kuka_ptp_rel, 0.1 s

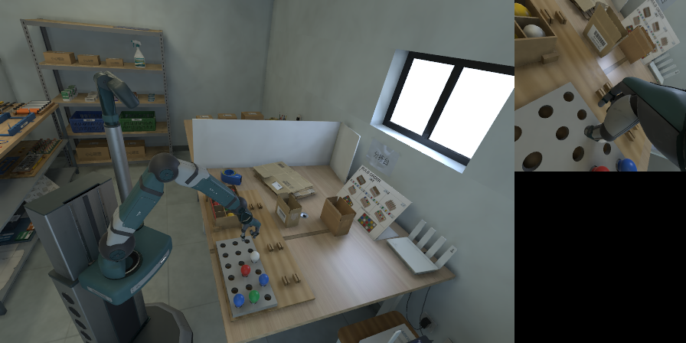R joints -47 26 109 17 -7, 418 398 878, -6 -17 -98, 60 78 -17, 30, tips 15 16 124, 15 78 125, 6 44 74. Torso joints 559. Base. Camera 692 -426 1761, -27 82 -51, 93 37 10

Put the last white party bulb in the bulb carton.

PTP_REL {A1 1.82, A2 1.10, A3 -0.56, A4 -0.58, A5 0.00}
GRIP(29.9)
